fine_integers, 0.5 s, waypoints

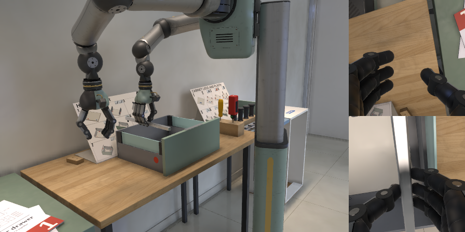R 414 11 186, 2 5 -100, 46 89 5, 10, tips 0 -15 144, 23 12 146, 0 12 147, -23 12 146. L 434 365 240, 1 0 -100, 70 72 0, 36, tips 0 28 145, 23 -26 146, 0 -26 146, -23 -26 146. Base. Camera -106 1171 521, 31 -92 -24, -95 -31 -4
41424,1096,18552,7362,30419,775,972,0,-1515,14376,2303,1227,14640,0,1227,14676,-2303,1239,14646,43371,36486,23979,11813,29031,-2,3597,0,2803,14516,2303,-2568,14629,0,-2564,14646,-2303,-2578,14645,0,0,0

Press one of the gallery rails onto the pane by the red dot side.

42220,3693,18631,6246,30672,920,0,0,991,13006,2303,-250,13964,0,-372,13979,-2303,-260,14036,43361,36461,24015,11705,29060,43,3673,0,2816,14510,2303,-2483,14621,0,-2569,14627,-2303,-2587,14640,-28,-2,0
